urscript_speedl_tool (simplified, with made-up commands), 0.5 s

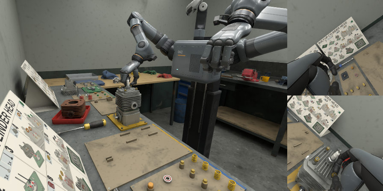R -67 202 805, 0 100 1, -77 1 -63, 0, tips 17 34 107, 25 56 108, 6 44 72, -13 40 64. L 203 62 440, 0 100 0, 77 0 64, 6, tips 17 -30 108, 25 -62 109, 6 -44 75, -13 -40 66. Base. Camera 379, 1 29 96, 100 -4 0

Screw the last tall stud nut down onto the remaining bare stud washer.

right: speedl(in_tool([-0.001, -0.004, 0.002, -0.01, 0.01, 1.55]), a=5)
right: rq_move(255)
right: set_thumb([0.000, 0.008, -0.003])
right: set_index([-0.001, -0.008, -0.004])
right: set_middle([0.000, 0.000, -0.011])
right: set_ring([0.000, 0.000, -0.009])
left: speedl(in_tool([0.000, 0.000, 0.000, 0.00, 0.00, 0.00]), a=5)
left: rq_move(239)
left: set_thumb([0.000, 0.000, 0.000])
left: set_index([0.000, 0.000, 0.000])
left: set_middle([0.000, 0.000, 0.000])
left: set_ring([0.000, 0.000, 0.000])
set_base([0.000, 0.000, 0.000])
